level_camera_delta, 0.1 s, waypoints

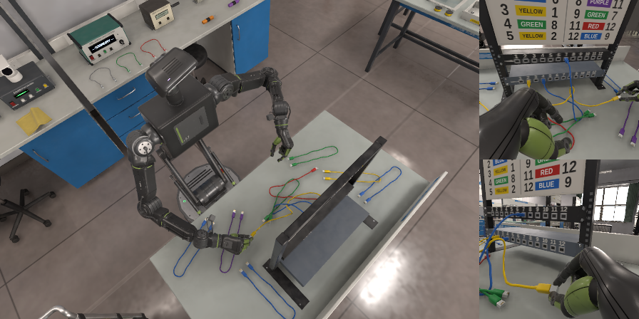R -29 1247 297, 68 66 33, 71 -46 -53, 1, tips 15 35 124, 16 58 126, 7 45 63, -10 43 56, -21 42 51. L 108 1096 634, -45 77 -46, -72 0 70, 14, tips 15 -27 124, 15 -67 126, 7 -43 75, -10 -41 66, -22 -39 60. Base. Camera 1322, -5 87 49, 100 6 0

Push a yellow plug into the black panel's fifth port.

R497495508490494485499t501507498i501492497m500500501r500499501l501499501 L477509454499493500499i500500500m500500500r500500500l500500500 B500500500
